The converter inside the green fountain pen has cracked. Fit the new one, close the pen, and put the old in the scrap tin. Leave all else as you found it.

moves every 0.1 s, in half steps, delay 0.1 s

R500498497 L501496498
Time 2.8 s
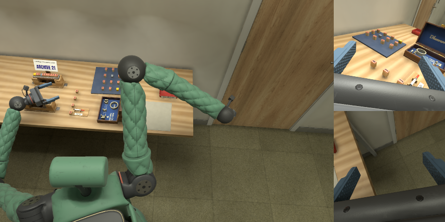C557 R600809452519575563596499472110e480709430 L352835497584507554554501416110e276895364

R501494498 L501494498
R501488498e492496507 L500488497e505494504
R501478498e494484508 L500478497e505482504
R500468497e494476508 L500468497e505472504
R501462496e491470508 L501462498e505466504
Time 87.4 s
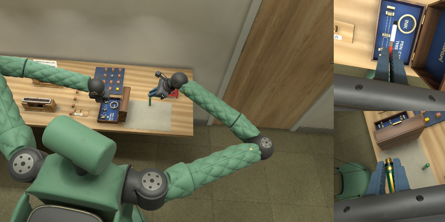C557 R497799467433573512518500598015e626771374 L429833478503597525598501482004e309736455

L578442489531594486500e497492498
L578440489538594486500e504486498
L581438489547592488500e509488502
L578440489553584490500e511492506
L577438488559580492500e518492509
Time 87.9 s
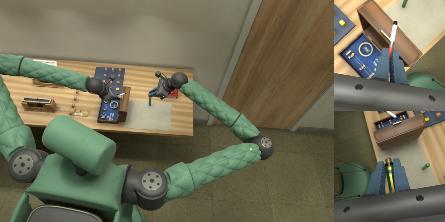C557 R497799467433573512518500598015e626771374 L451817476542584533547511413004e308731453

L577436488563576492500e519492512
L570442490563564492500e522500514
L560454490556550495500e522506517
L548468489538532496500e526508519
L536482492520516497500
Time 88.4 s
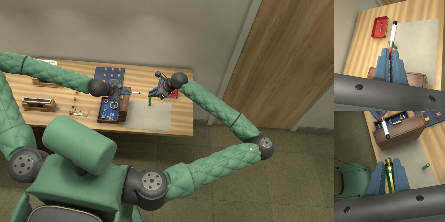C557 R497799467433573512518500598015e625771374 L471802473570560538491560421004e313729456

L526492495
L520496493
L512498494
L505498496
hold
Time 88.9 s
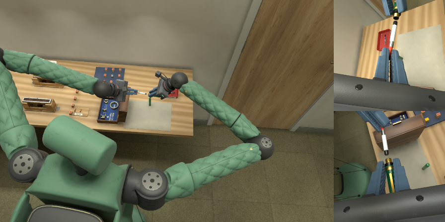C557 R497799467433573512518500598015e625771375 L479800471574556538486567427004e318730459

hold
hold
hold
L501498498
L504500498
L504500498
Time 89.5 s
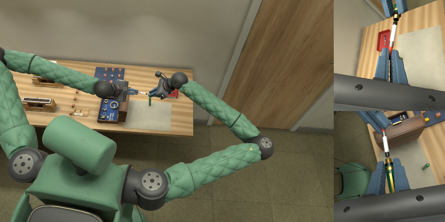C557 R497799467433573512518500598015e626771374 L480800471574556538486567427004e319731460

L505498496
L505496496
hold
hold
hold
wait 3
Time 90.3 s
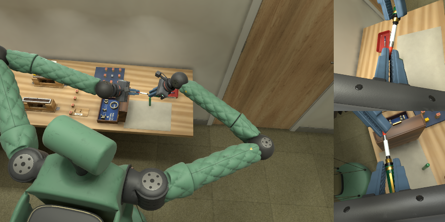C557 R497799467433573512518500598015e625771375 L481800471574556538486567427004e321731461

hold
L498498496
L501498496
L504496495e514496505
L505496496
L507498498
L508498496
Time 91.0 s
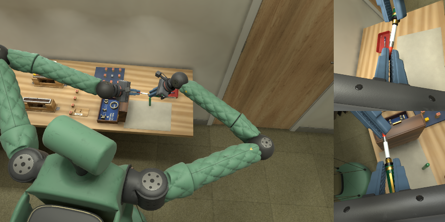C557 R497799467433573512518500598015e626771374 L482800471573556538486567427004e322730461

L509498494
L511498496
hold
L508498496
hold
hold
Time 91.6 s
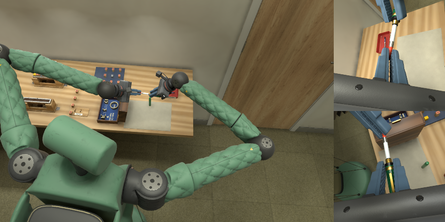C557 R498799467434574512518500598015e626771374 L483800471573557538487567427004e324731462

L504498495
L501498496
L497498498
L491498498
L491498498
L491498498
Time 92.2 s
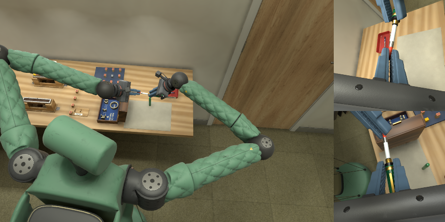C557 R497799467433573512518500598015e626771374 L482800471573556538486567427004e322731462

hold
hold
hold
L496496499500500500522
hold
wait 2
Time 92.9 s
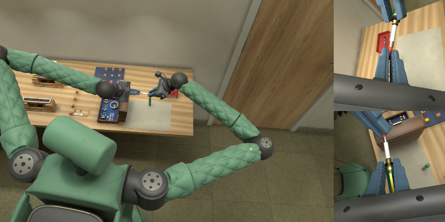C557 R497799467433573512518500598015e625771375 L482800471574556537486567427010e322731461

L497498498
hold
L494494495e500494500
L486490492e494490495
L476482489e482484487
L465478486496498499500
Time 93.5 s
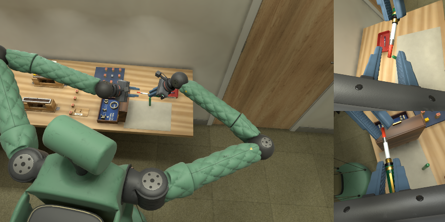C557 R497799467433573512518500598015e625771375 L481799470574556537486567427026e320730460

L458482496486492502514
L456494515472482504500
L449502532461474506500e485456476
L435502544457468508500e478446469
L425498546457466508500e476452465
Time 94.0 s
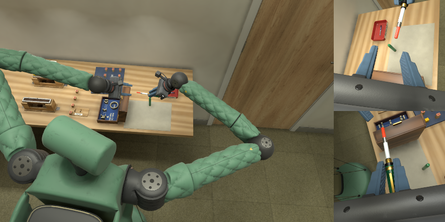C557 R497799467433573512518500598015e626771374 L469797473568565534495550414040e312721453

L420496547456462509500e474466468
L428500546457460510500e487476480
L446512542459458512500e510484500
L474526538462456514500e538490523
L502540534465456514500e568494543
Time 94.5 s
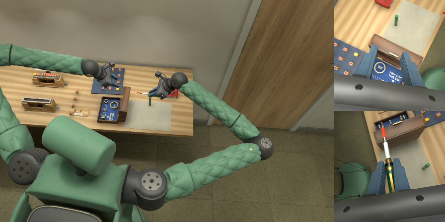C557 R497798467433573512518500598015e626771374 L451798486550583525527513405040e306712445

L533556530466454515500e597494561
L559570524468452516500e632500574
L582580517472452517500e655510579
L600588510477454518500e672522577
L607592508480456517500e678536569
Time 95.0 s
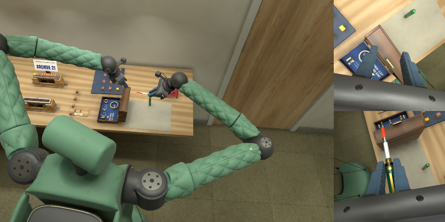C557 R497799467433573512518500598015e625771375 L462815495528595514566492425040e334710460

L611598509480454520500e689554562
L607592511483452520500e680564547
L590580510487456518500e657562531
L567562510489462514500
L538534506494476511500
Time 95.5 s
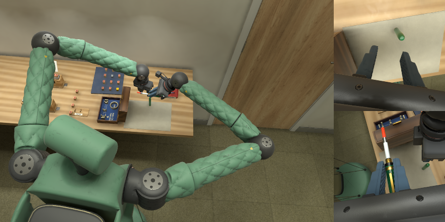C557 R497799467433573512518500598015e625771375 L491841498506600503592496462040e380721473

L516514502498488506500
hold
hold
hold
hold
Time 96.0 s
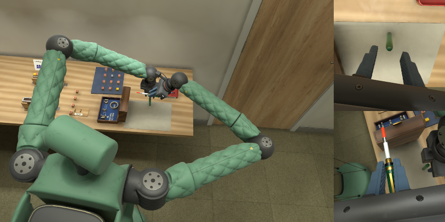C557 R497799467433573512518500598015e625771375 L497846499500600500596500473040e390725474

hold
L498506499
L497516500
L496536499
L497556498
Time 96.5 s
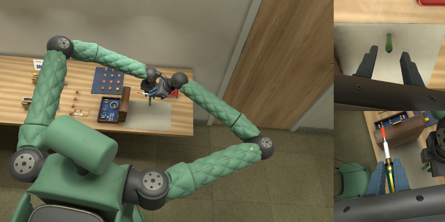C557 R497799467433573512518500598015e625771375 L497848499500600501596500473040e391726475

L500560497
L500550497
L498532499
L497516498
hold
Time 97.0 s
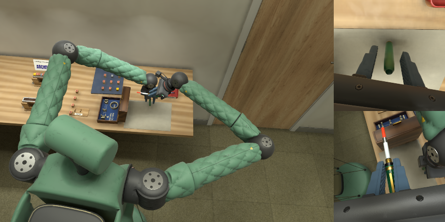C557 R497799467433573512518500598015e625771375 L497863499500600500596500473040e394735476

hold
L497496500500500500460
hold
L498498499
hold
